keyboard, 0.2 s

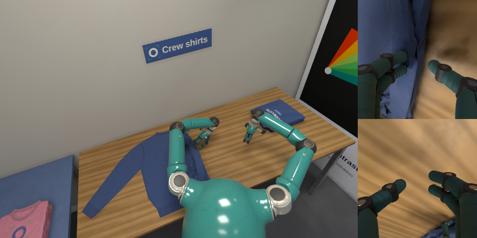R 353 1051 905, -13 99 8, -50 0 -86, 33, tips 0 -26 145, 12 24 147, -12 24 146. L 16 1140 937, -51 84 -18, 79 54 28, 30, tips 0 25 146, 12 -23 147, -12 -23 147. Base. Camera 1185, -8 67 74, 99 11 0

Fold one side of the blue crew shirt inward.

R> x1 L> a8 w8
